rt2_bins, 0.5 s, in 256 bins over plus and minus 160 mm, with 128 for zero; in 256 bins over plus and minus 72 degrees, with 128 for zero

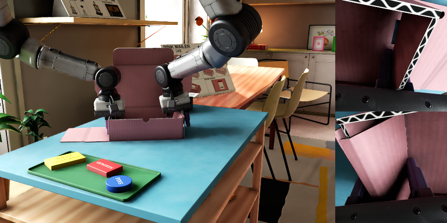R 350 -263 30, 6 -19 -98, -30 93 -20, 46. L 281 -46 16, 0 0 -100, -30 95 0, 3. Base. Camera -698 -441 341, 95 20 -25, 20 -98 0

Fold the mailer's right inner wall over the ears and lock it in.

0 134 108 138 124 127 127 133 126 133 128 128 128 128 255 128 128 128
